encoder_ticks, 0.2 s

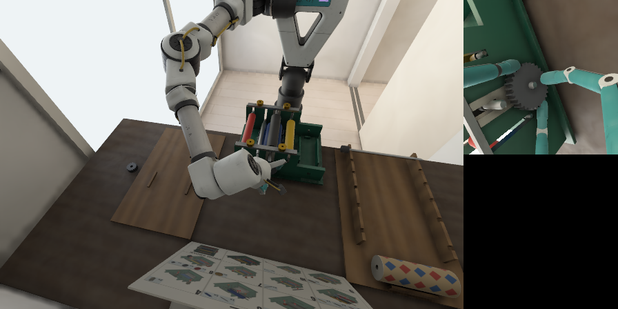R joints 87 23 -108 58 -54 93 -95, 509 -50 48, -57 21 -79, 40 -77 -50, 41, tips 0 -36 199, 5 3 193, -31 21 200. Torso joints 316. Base. Camera 922 -52 644, -61 -18 -77, -24 97 -4
3038,2311,818,2705,1432,3104,972,41,0,-36,199,5,3,193,-31,21,200,316,0,0,2048

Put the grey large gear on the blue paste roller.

3038,2312,818,2707,1432,3104,973,52,0,-48,200,5,3,193,-42,27,200,316,0,0,2048
